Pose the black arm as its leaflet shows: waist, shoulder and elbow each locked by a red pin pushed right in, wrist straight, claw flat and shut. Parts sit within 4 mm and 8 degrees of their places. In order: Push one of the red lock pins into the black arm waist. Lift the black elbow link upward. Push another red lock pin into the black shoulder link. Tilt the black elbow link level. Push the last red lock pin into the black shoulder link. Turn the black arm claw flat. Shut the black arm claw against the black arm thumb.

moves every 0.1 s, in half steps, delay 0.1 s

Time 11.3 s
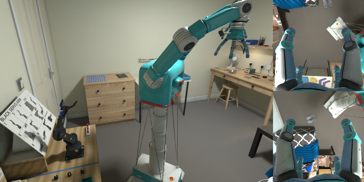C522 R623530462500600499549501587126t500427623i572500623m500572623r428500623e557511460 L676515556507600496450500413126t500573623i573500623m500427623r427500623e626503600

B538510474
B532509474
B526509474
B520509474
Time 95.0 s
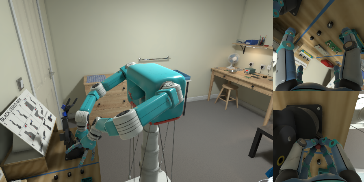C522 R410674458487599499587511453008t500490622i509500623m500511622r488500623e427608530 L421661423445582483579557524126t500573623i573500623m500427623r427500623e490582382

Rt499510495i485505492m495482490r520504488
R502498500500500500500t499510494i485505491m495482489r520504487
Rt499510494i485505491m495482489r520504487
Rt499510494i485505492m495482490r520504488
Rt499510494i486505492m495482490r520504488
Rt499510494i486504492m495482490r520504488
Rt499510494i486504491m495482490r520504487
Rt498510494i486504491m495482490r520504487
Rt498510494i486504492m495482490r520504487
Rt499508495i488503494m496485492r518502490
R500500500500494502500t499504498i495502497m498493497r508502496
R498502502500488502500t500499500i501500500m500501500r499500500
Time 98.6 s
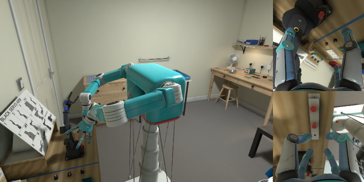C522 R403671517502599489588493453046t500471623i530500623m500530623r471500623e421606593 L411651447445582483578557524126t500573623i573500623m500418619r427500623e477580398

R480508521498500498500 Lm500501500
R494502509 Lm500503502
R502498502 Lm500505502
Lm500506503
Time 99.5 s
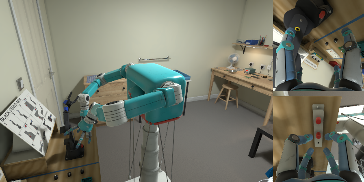C522 R400676520503599488588492453038t500474623i527500623m500526623r475500623e422608593 L411650447445582483578557525126t500573623i573500623m500425622r427500623e477580399

R500534502t500504500i496500500m500495500r505500500 L498490520
R502522502t500504501i496500501m500494500r505500500 L499490518m500505502
R502508502t500504501i496500501m500494500r505500500 L499494514
Rt500505500i496500500m500494500r505500500 L500496510
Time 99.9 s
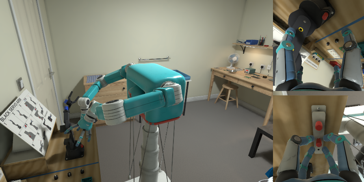C522 R400682520503599488588491453029t500478623i524500623m500521623r479500623e423611592 L411649449445582483578557525126t500573623i573500623m500427623r427500623e476579400

R500498500t500506500i494500500m500494500r505500500 L501498504m500505502
Rt500506500i494500500m500494500r505500500 L502498498
Rt500505500i495500500m500494500r505500500 L506488491
Rt500506500i494500500m500494500r505500500 L509474483500502498500
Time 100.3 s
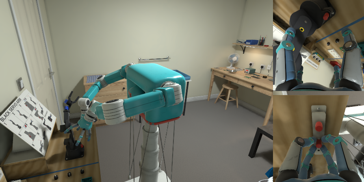C522 R400683520503599488588492453014t500486624i517500624m500513624r485500623e423611592 L411648449445582484578557524126t500573623i573500623m500429624r427500623e476578399

Rt500506500i494500500m500493500r506500500 L508456479502500498500m500500501
Rt500501500i494500500m500499499r506500500 L505444483505500497500m500497499
Rt500504498i497500498m500494497r503500498 L501438486505500497500
R502498502t500509495i489500494m500486492r510500494 L498438487505502497500m500498499
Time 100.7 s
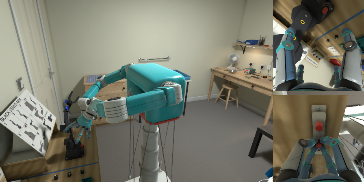C522 R400683520503599488588492453011t500488625i514500625m500512625r489500625e423611592 L412639445446583486579555525126t500573623i573500623m500429624r427500623e479571395

R502492500t500514492i483500489m500479488r517500489 L496440487505500497500
R502482500t500516490i479500487m500476485r520500487 L492440490505500497500
R502464500500500502500t500516491m500477486r519500488 L487438493505500497500
R504450501499500506500i480500488 L483440495505500497500
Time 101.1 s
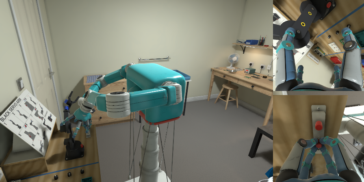C522 R400681520503599488588492453008t500489623i513500623m500510624r491500623e422609593 L410626443448585489581553527126t500573623i573500623m500428624r427500623e482564393

R509444496497500516500 L476444497
R514448491493500525500 L469450502504500499500
R520454481490500531500 L460464508505500497500
R525460474490500533500 L455480514505500497500
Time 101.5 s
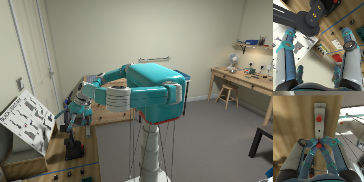C522 R402670518489598484588502453008t500489624i513500623m500510624r491500623e422605597 L404615443450586492582550529126t500573623i573500623m500428624r427500623e480560396

R527468467491500535500 L458494514504500499500
R528474461489500535500 L469502512
R529480457489500535500 L484504507
R529484457489500535500 L495502503500500500500
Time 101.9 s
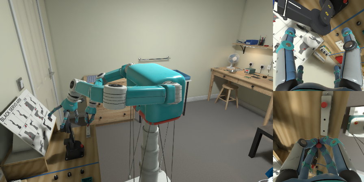C522 R407663511465591477585521452008t500489624i513500623m500510624r491500623e423609594 L396615445451587494583548530126t500573623i573500623m500428624r427500623e476562401

R525486454489500535500
R523488454491500535500
R522490451491500535500
R522492451489500537500
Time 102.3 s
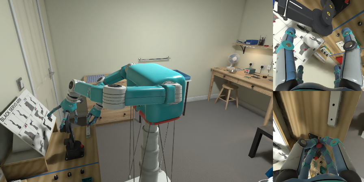C522 R411661502446579471579536450008t500489624i513500623m500510624r491500623e423615588 L395616445452587494583548530126t500573623i573500623m500428624r427500623e476562401

R518494450489500537500
R516494450491500535500
R514496448491500535500
R510498447489500535500 L502496500
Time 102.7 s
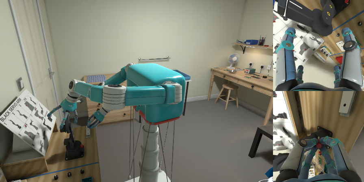C522 R415659490426558466566553446008t500489624i513500623m500510624r491500623e427625573 L396616445451587494583548530126t500573623i573500623m500428624r427500623e476562401

R506498448489498535500e513520443
R504498448489498537500e513516443
R500498449489500537500
R496498448489500535500
